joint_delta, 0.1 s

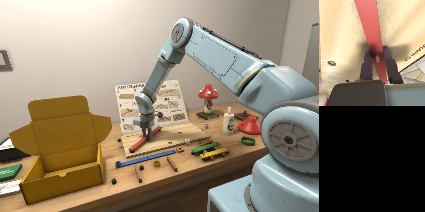R joints 86 56 18 91 -37 42 -106, 210 -547 37, 0 -1 -100, 65 -76 0, 21. Torso joints 511. Base. Camera 377 144 403, -30 -91 -29, -94 33 -5

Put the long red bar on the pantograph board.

R500502499500500497502479
